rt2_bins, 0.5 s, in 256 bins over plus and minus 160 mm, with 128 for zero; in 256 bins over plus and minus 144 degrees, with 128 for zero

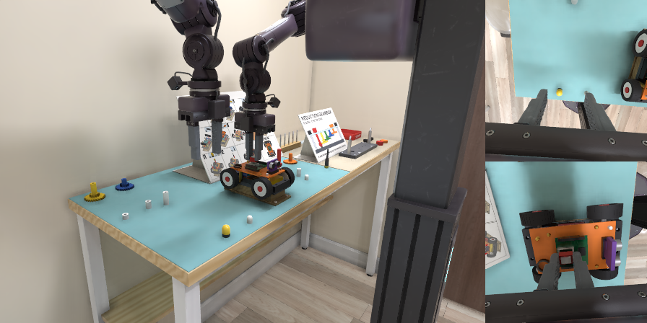R 336 -3 115, 0 0 -100, -100 0 0, 19. L 295 223 180, 0 0 -100, 0 -100 0, 53. Base. Camera -200 694 364, 61 -74 -29, -77 -64 1

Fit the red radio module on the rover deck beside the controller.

0 128 128 124 128 128 128 234 128 128 128 128 128 128 132 128 128 128
